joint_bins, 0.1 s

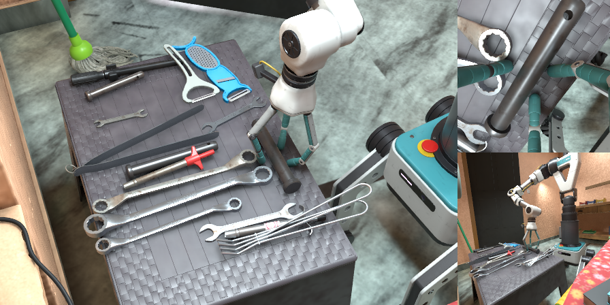R joints 59 44 -115 113 29 -62 -78, 393 -153 444, 10 -2 -99, -99 13 -10, 44, tips 0 -35 199, 21 13 198, -21 13 198. Torso joints 238. Camera 894 527 1464, -32 -55 -77, -88 48 1

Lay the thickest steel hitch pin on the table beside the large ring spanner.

128 128 128 128 128 128 128 72 128 129 128 128 128 128 128 128 128 128
